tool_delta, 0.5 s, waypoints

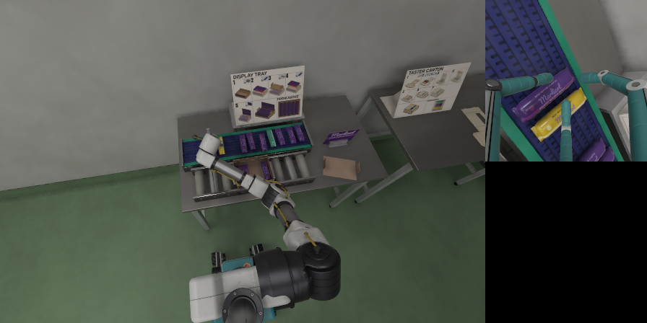R -183 1050 685, -15 81 57, 74 -29 60, 44, tips 0 -29 200, 24 14 199, -24 14 199. Base. Head -10 62. Camera 1110, 0 88 47, 100 0 0

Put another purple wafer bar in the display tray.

R484493534500500500501i499500500m500499500 B500500500 E500500
